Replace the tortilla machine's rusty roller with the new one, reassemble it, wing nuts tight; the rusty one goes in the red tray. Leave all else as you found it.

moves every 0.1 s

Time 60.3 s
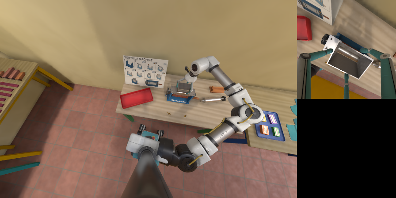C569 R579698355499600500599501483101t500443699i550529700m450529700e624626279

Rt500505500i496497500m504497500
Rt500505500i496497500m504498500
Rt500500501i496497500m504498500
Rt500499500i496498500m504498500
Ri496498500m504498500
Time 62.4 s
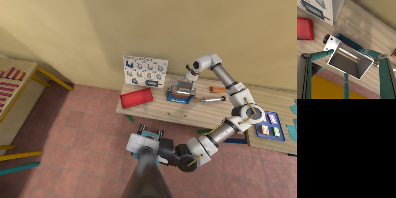C569 R579692356499600500598501483086t500449699i543524699m458524699e624624279

R518480544t500506500i487494499m514495499
R523496554e475503532
R524517556e475513534
R524533553501500499500e476521535
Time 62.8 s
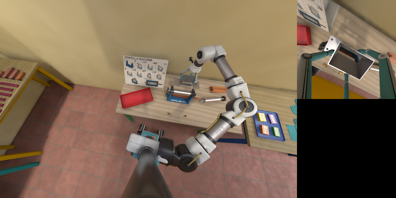C569 R586689371499600499598501483086t500449699i543524699m458524700e616624288

R520547544i486495499e481528530
R516558535
R512565526
R508568519
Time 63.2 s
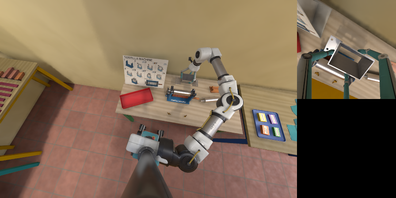C569 R592706383499600499599501483086t500449699i543524699m458524700e611633296

R505569512
R503567507i485495499m514496499
R501559503
R500549501501500500500
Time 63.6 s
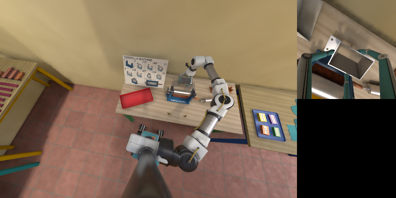C569 R594727387499600500599501483086t500450699i543525700m458525700e610644299

R499534500
R499522499
R499512499
R499508499t500504500i489497499m511496499
